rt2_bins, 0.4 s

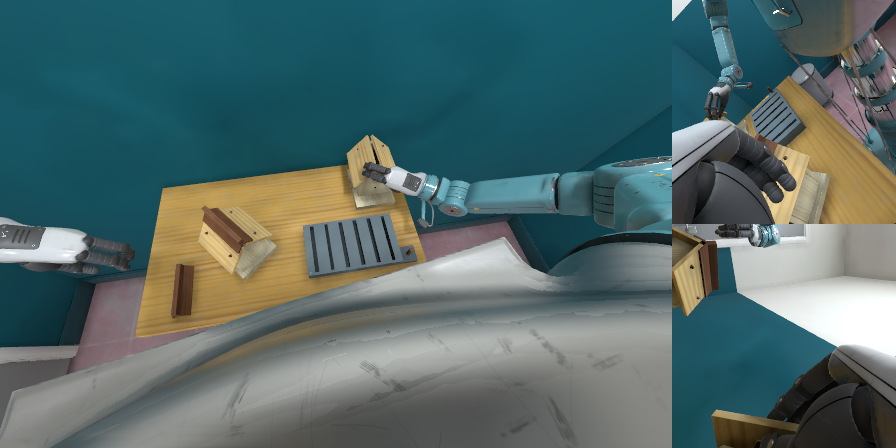R 448 -222 139, 77 44 -46, 5 68 73, 6, tips 15 38 123, 20 60 126, 4 60 125. L 327 338 239, 0 0 -100, 10 99 0, 38, tips 15 -20 124, 21 -73 125, 4 -73 125. Base. Camera 95 -18 651, 42 -13 -90, -29 -96 0

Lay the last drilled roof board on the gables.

0 128 128 128 128 128 128 188 128 120 128 129 132 128 128 131 128 128 128 128 128 128 128 154 128 128 128 128 128 128 128 128 128 128 128 128
